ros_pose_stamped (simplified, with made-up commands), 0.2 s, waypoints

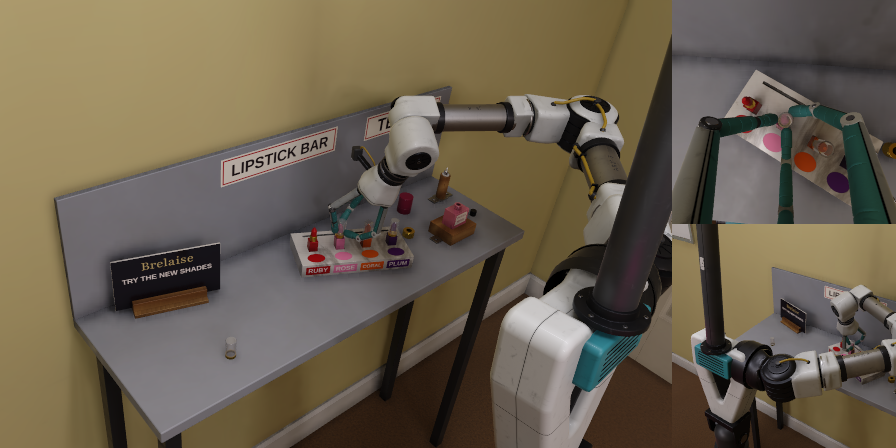R 598 -161 77, 45 4 -89, -39 -89 -24, 18, tips 0 -16 197, 22 1 199, -6 7 194. Base. Camera -152 680 858, 56 -61 -56, -68 -73 11
pose: {position: {x: 0.5980, y: -0.1606, z: 0.0770}, orientation: {x: -0.947, y: 0.223, z: -0.219, w: 0.074}}
gripper: {position: 0.0182}
thumb: {thumb_x: 0.0000, thumb_y: -0.0156, thumb_z: 0.1975}
index: {index_x: 0.0216, index_y: 0.0011, index_z: 0.1988}
middle: {middle_x: -0.0058, middle_y: 0.0073, middle_z: 0.1937}
base: {forward: 0.0000, left: 0.0000, turn_left: 0.000}

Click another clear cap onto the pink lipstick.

pose: {position: {x: 0.5986, y: -0.1597, z: 0.0876}, orientation: {x: -0.947, y: 0.223, z: -0.220, w: 0.074}}
gripper: {position: 0.0170}
thumb: {thumb_x: 0.0000, thumb_y: -0.0152, thumb_z: 0.1973}
index: {index_x: 0.0208, index_y: 0.0008, index_z: 0.1984}
middle: {middle_x: -0.0053, middle_y: 0.0069, middle_z: 0.1936}
base: {forward: -0.0001, left: 0.0001, turn_left: 0.000}
